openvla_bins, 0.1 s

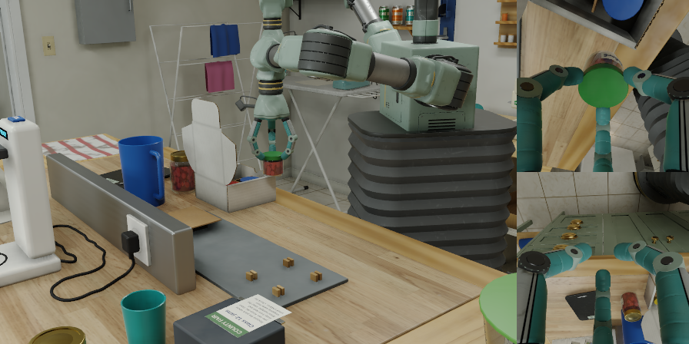R 49 -309 1904, 3 96 28, 6 27 -96, 28, tips 0 -22 146, 19 11 146, -19 11 146. L 35 -48 1472, 3 96 27, 1 -28 96, 48, tips 0 32 146, 27 -16 146, -28 -16 146. Base. Camera 508, -3 -96 -28

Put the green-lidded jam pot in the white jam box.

128 128 128 128 128 128 51 128 128 128 128 128 128 128 128 128 117 124 142 128 133 130 59 128 128 128 128 128 128 128 128 128 128 128 128
